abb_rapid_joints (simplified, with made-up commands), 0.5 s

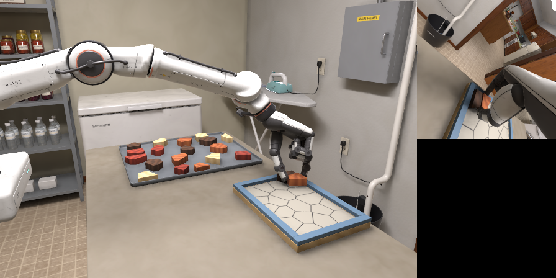R joints 7 68 40 -40 43 2, 925 -176 894, -5 -34 -94, 99 -15 1, 24, tips 20 35 176, 21 97 178, 9 63 90, -14 60 81, -31 59 73. Torso joints 554. Base. Camera 382 -844 1283, 35 88 -32, 93 -38 -2
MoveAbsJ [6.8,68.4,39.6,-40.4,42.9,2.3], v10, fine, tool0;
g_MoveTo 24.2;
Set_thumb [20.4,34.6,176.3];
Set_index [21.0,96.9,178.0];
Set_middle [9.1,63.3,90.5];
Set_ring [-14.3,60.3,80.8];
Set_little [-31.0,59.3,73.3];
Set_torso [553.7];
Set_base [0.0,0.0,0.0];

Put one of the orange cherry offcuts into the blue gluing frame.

g_MoveTo 29.2;
Set_thumb [20.3,31.8,176.7];
Set_index [21.1,100.5,178.3];
Set_middle [9.1,63.3,90.4];
Set_ring [-14.8,60.2,80.5];
Set_little [-30.4,59.2,73.2];
Set_base [0.0,-0.1,0.0];
